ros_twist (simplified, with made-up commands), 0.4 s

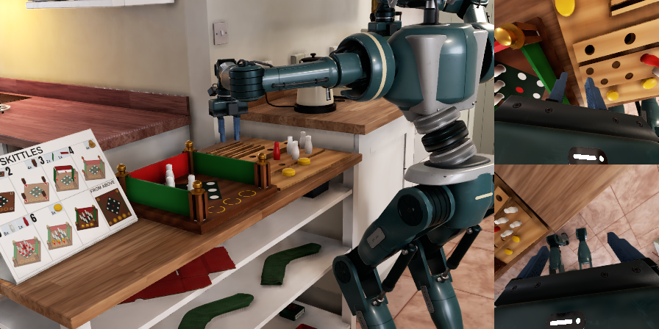R 389 -150 1049, 0 0 -100, 0 -100 0, 110. L 379 457 860, 0 1 -100, -9 -100 -1, 35. Base. Camera -1144 1167 1295, 85 -43 -30, -46 -89 -4

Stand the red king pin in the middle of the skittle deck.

right_twist: {linear: {x: 0.000, y: 0.000, z: 0.000}, angular: {x: 0.00, y: 0.00, z: 0.00}}
right_gripper: {position: 0.110}
left_twist: {linear: {x: 0.045, y: -0.219, z: -0.003}, angular: {x: 0.00, y: 0.02, z: -0.03}}
left_gripper: {position: 0.035}
cmd_vel: {linear: {x: 0.000, y: 0.000}, angular: {z: 0.000}}
